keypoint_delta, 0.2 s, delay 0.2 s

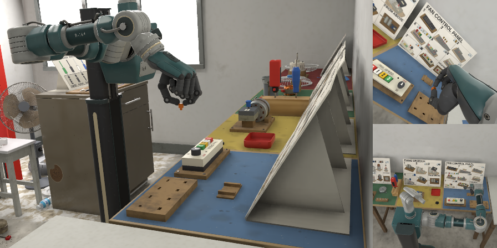R -22 189 920, 0 100 0, 95 0 -31, 1, tips 18 34 107, 19 56 109, 7 45 63, -10 43 56, -22 41 51. Camera 383, -1 24 97, 100 6 0

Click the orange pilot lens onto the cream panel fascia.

R545558573506500501497500504t501506497i501493496m500500500r500500500l500500500
